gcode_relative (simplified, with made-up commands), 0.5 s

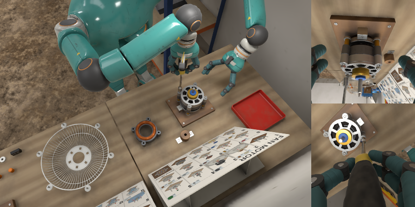R 460 -18 254, 0 1 -100, -76 -65 0, 15, tips 0 -17 145, 12 15 146, -12 16 146. L 533 111 125, -12 -56 -82, 97 -23 1, 105, tips 0 61 146, 12 -60 147, -12 -61 147. Base. Camera 777 -405 930, -37 29 -88, 66 75 -3

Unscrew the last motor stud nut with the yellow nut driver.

T1 G91 G1 X1.6 Y-0.4 Z0.1 A0.0 B0.4 C-63.8 S0.5
T2 G91 G1 X0.0 Y0.0 Z0.0 A0.0 B0.0 C0.0 S105.4
